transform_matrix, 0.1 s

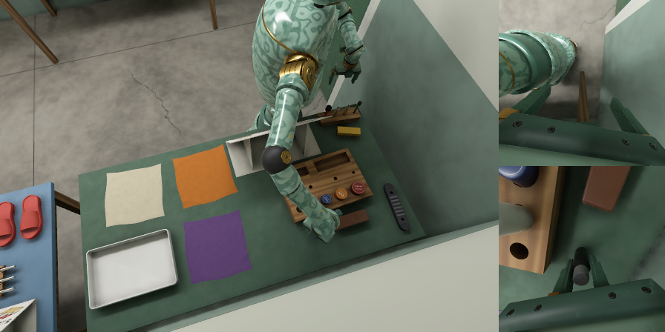R 288 -647 853, 0 0 -100, 91 -41 0, 28. L 255 153 847, 0 0 -100, 93 36 0, 110. Base. Camera 106 -910 2000, -12 37 -92, 95 31 0
right matrix: 0.408 0.913 0.004 0.288 0.913 -0.408 0.005 -0.647 0.006 0.002 -1.000 0.853; gripper: 0.028
left matrix: -0.358 0.934 -0.002 0.255 0.934 0.358 0.001 0.153 0.002 -0.002 -1.000 0.847; gripper: 0.110
base: 0.000 0.000 0.000

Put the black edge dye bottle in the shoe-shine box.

right matrix: 0.408 0.913 0.005 0.288 0.913 -0.408 0.006 -0.646 0.007 0.002 -1.000 0.882; gripper: 0.022
left matrix: -0.358 0.934 -0.002 0.255 0.934 0.358 0.000 0.154 0.001 -0.002 -1.000 0.847
